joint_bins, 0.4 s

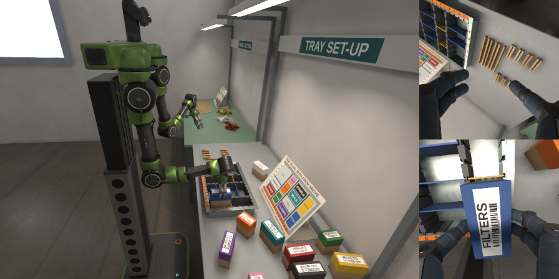R joints -2 -4 105 40 -97 98, 432 -136 1009, -1 -1 -100, 1 -100 1, 52, tips 0 -34 145, 12 35 146, -12 35 146. L joints 57 4 118 0 -106 -126, 350 502 1135, 35 -42 -84, -20 84 -50, 59, tips 0 39 145, 12 -38 147, -12 -38 146. Torso joints 842. Base. Camera 257 -1029 1791, 10 89 -45, 99 -10 2

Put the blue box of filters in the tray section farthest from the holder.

128 128 103 127 147 112 75 128 128 128 128 128 128 128 128 128 128 128 128 128 128 128 121 128 128 128 128 128 128 128 128 128 128 128 128 128
